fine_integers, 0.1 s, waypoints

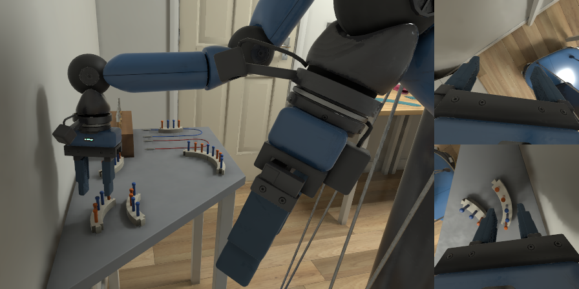R 590 -129 68, 2 12 -99, 98 -18 0, 38. L 387 230 214, 34 0 -94, -60 -78 -21, 94. Base. Camera 482 446 397, -21 -90 -38, -98 21 6
59004,-12922,6811,-23540,-19585,-1400,3832,38677,22994,21357,-28163,10025,-4918,9400,0,0,0

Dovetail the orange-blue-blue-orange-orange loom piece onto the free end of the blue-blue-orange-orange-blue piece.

58921,-12931,1638,-23522,-19641,-1487,3832,38638,22973,21408,-28157,10024,-4925,9400,-56,-85,-1
